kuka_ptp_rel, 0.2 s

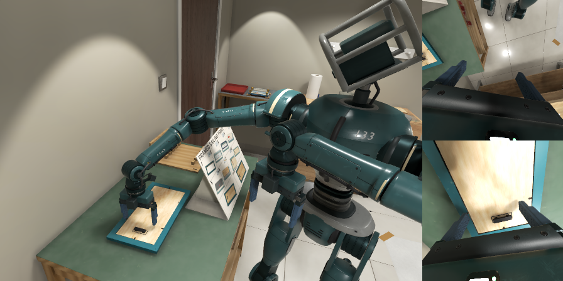R joints 69 56 -92 59 -87 67 151, 502 -464 45, -1 6 -100, -52 85 5, 110. L joints 101 11 -86 105 -78 93 -86, 351 -31 310, 0 0 -100, 0 100 0, 110. Torso joints 486. Base. Camera 818 204 744, -63 -63 -45, -73 68 6

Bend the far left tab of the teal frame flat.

R: PTP_REL {A1 -0.74, A2 -0.53, A3 -0.05, A4 -0.64, A5 0.18, A6 -0.64, A7 -0.18}
L: PTP_REL {A1 -0.05, A2 -0.16, A3 -0.06, A4 -0.31, A5 -0.02, A6 0.02, A7 -0.16}
